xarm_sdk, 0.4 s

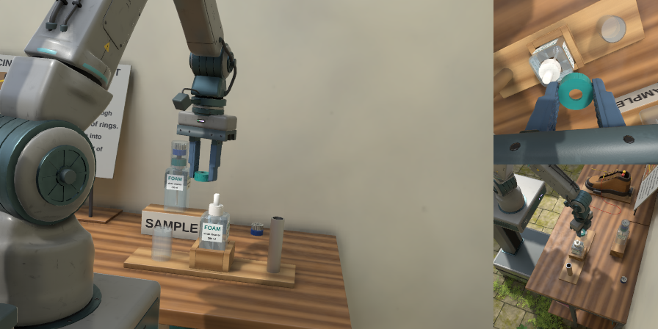R 529 -101 195, -1 1 -100, 31 95 1, 33. Base. Camera -476 -312 396, 98 12 -17, 14 -99 8
arm.set_servo_cartesian([528.7, -100.9, 195.0, 179.7, -0.4, 161.8])
arm.set_gripper_position(258)
base.move(0.0, 0.0, 0.0)

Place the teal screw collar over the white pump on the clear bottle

arm.set_servo_cartesian([531.2, -111.6, 196.6, 180.4, -0.1, 163.0])
arm.set_gripper_position(180)
